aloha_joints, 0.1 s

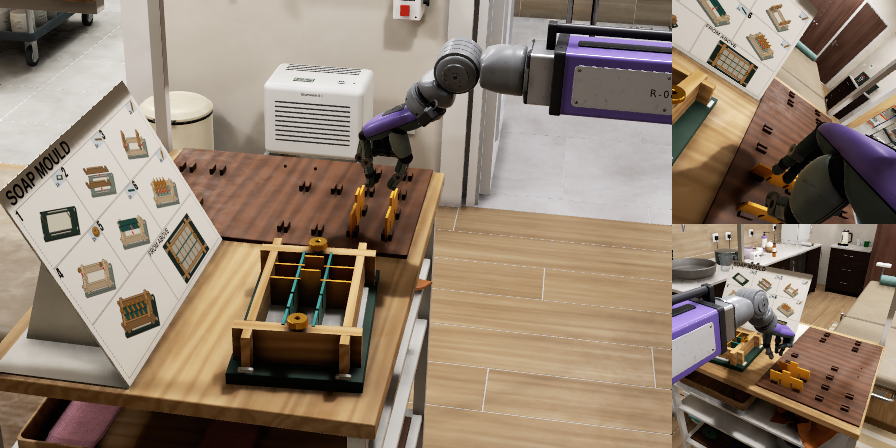R joints 21 90 18 -8 -53 13, 617 -224 115, 0 -1 -100, 85 -52 0, 18, tips 15 31 122, 24 64 123, 6 64 123, -8 31 78, -18 32 70. Torso joints 699. Base. Camera 880 1364 851, -11 -89 -45, -99 11 1
[0.366, 1.566, 0.018, -0.141, -0.934, 0.225, 0.19, 0.015, 0.031, 0.122, 0.024, 0.064, 0.123, 0.006, 0.064, 0.123, -0.008, 0.031, 0.078, -0.018, 0.032, 0.070, 0.699, 0.000, 0.000, 0.000]

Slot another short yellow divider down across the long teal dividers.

[0.504, 1.534, 0.015, 0.133, -0.893, -0.215, 0.19, 0.016, 0.031, 0.122, 0.024, 0.064, 0.123, 0.006, 0.064, 0.123, -0.009, 0.031, 0.078, -0.018, 0.032, 0.071, 0.699, 0.000, 0.000, 0.000]
